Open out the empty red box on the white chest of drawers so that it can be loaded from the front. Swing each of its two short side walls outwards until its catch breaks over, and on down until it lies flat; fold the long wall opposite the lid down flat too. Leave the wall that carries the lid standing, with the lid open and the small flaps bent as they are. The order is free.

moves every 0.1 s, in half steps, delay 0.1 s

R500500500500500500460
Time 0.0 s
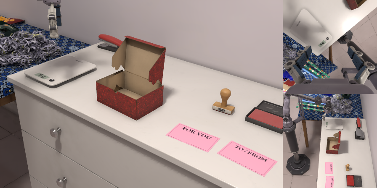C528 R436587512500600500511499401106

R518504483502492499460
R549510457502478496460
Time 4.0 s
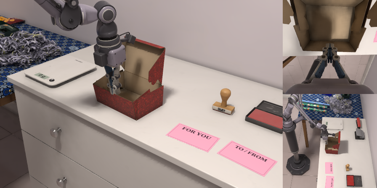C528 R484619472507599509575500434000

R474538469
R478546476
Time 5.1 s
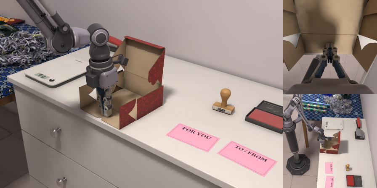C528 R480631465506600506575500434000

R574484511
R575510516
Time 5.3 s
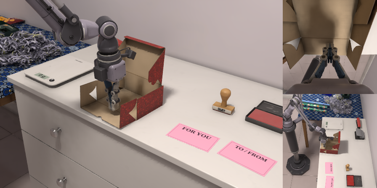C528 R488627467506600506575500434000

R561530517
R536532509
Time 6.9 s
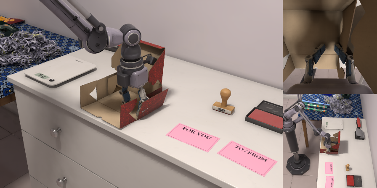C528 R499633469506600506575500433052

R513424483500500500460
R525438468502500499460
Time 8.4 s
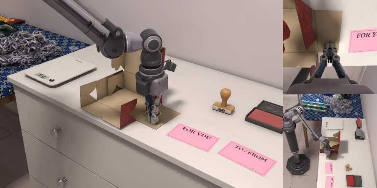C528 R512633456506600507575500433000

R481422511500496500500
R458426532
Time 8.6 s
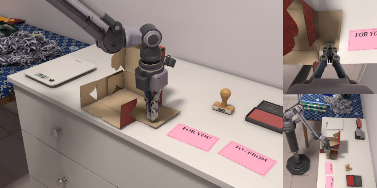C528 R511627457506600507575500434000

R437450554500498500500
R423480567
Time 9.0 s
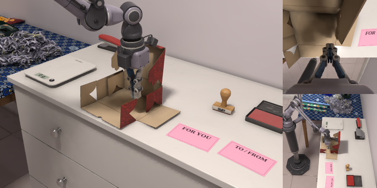C528 R497618469506600507576500435000

R424530568
R430548563
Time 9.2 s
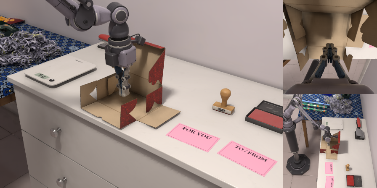C528 R489621476506600507576499435000

R442560551
R465550530
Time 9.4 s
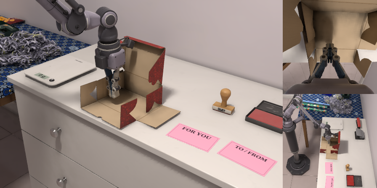C528 R482627483507600507576499435000

R487532513
R497516502
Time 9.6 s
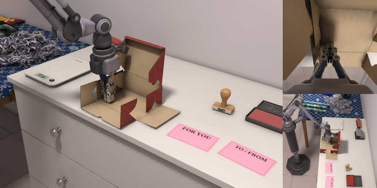C528 R479632486507600507576499435000

R500506500501500502540
R500506500501500502540
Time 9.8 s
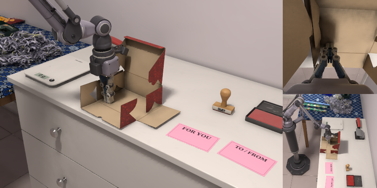C528 R478633486506600507576499435000

R500508500500500500540
R500508500500500500539
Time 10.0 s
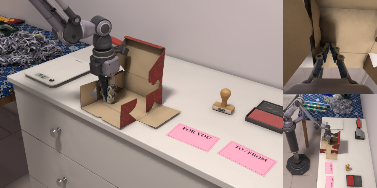C528 R478633486506600507576500435027

hold
hold
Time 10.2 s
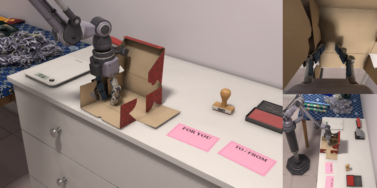C528 R478633486506600507576500435052

hold
hold
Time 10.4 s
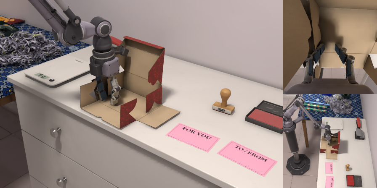C528 R478633486506600507576500435052

R500468500500500500490
R495434503500500500490
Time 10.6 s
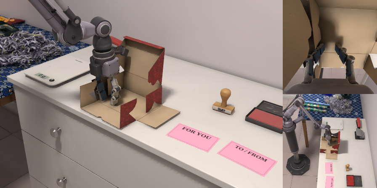C528 R478633486506600507576500435053

R479426512500500500460
R467438522500500500460
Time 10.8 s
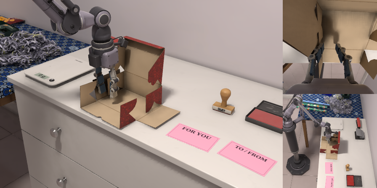C528 R477624486506600506576500435042

R460472531500500500464
R458506535
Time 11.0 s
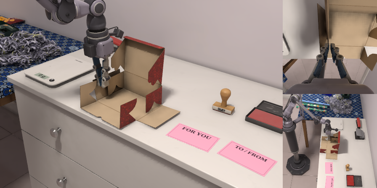C528 R473618489506600506576500435000

R463528531
R470538527
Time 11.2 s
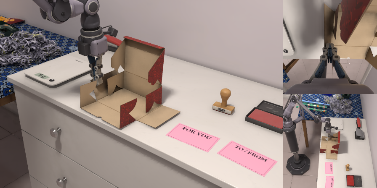C528 R469620493506600506576500435000

R477544521
R482548513
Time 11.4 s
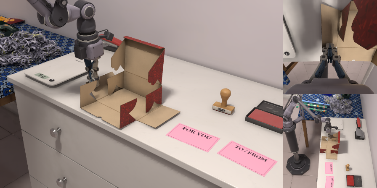C528 R466625496506600506576500435000

R491540505
R497528502
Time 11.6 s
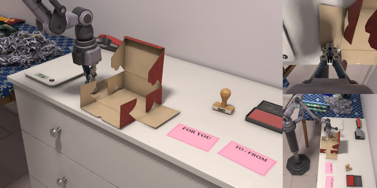C528 R464630497506600506576500435000

R500516500
hold
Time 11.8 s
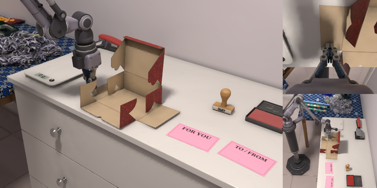C528 R464633497506600506576500435000

hold
R500488500
R500468500
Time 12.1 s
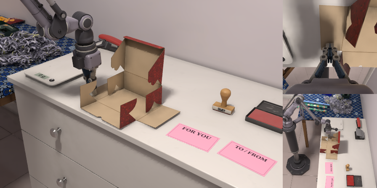C528 R464633497506600506576500435000

R499438498
R500414496
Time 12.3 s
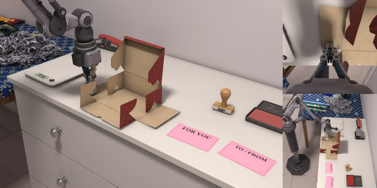C528 R464629497506600506576500435000

R499402487
R496398474500500500540
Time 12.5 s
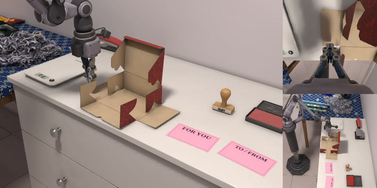C528 R464620497506600506576500435000

R493406457500500500540
R492416440500500500540
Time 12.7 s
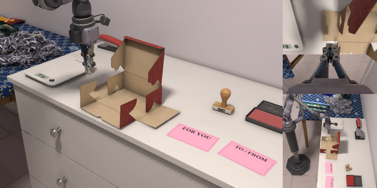C528 R463609494506600506576500435001

R493430425502500499540
R492446421500500500540
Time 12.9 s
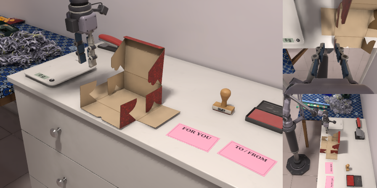C528 R462599488505600506576500435042

R494470448500500500540
R499490482500500500530
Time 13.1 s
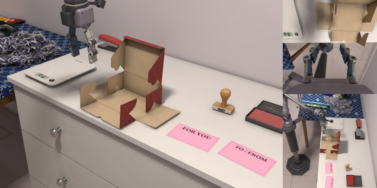C528 R462593479506600507576500435076

hold
R500500500
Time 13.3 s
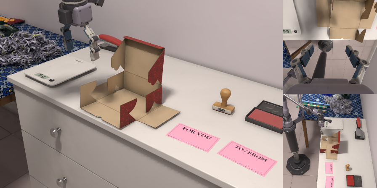C528 R461592477506600507576500435103

hold
hold
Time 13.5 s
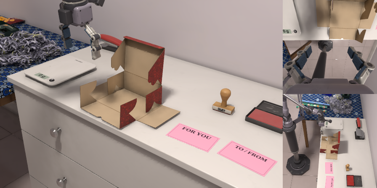C528 R461591477506600507576500435106

hold
hold
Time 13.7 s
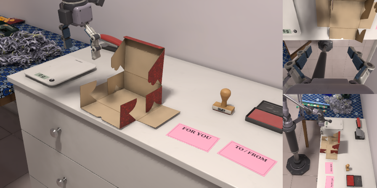C528 R461591477506600507576500435106

hold
hold
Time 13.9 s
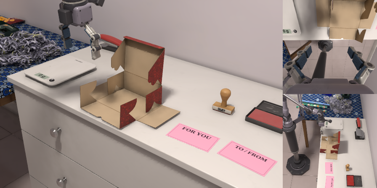C528 R461591477506600507576500435106

hold
hold
